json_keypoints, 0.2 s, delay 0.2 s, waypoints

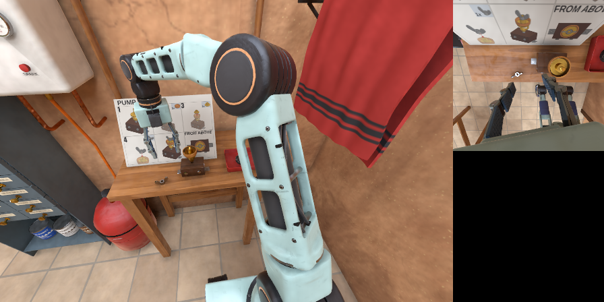R 489 288 162, -1 0 -100, 28 -96 0, 70. Base. Camera 3 124 558, 75 -10 -66, -13 -99 0
{"arm": {"points": [490.1, 287.7, 282.4, 476.6, 330.9, 162.6, 501.4, 244.5, 162.3]}, "base": [0.0, 0.0, 0.000]}

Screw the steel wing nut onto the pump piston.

{"arm": {"points": [470.8, 333.4, 212.3, 454.3, 375.6, 92.4, 485.1, 291.1, 92.1]}, "base": [-0.3, -0.3, 0.000]}
